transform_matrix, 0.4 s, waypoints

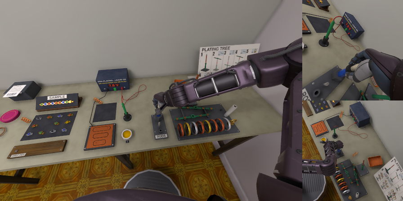R 436 11 127, -1 -1 -100, 81 59 -1, 20, tips 14 23 104, 20 56 105, 4 57 105, -8 34 51, -18 33 46. Base. Head 7 51. Camera 126 8 561, 63 8 -78, 13 -99 0
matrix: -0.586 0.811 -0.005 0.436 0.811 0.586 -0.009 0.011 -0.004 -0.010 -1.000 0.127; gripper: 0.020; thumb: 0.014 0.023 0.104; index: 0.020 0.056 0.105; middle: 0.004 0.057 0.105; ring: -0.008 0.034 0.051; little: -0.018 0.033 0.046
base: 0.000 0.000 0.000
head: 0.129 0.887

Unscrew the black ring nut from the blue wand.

matrix: -0.861 0.508 -0.002 0.437 0.508 0.861 0.000 0.010 0.002 -0.002 -1.000 0.127; thumb: 0.014 0.022 0.104; middle: 0.005 0.057 0.105
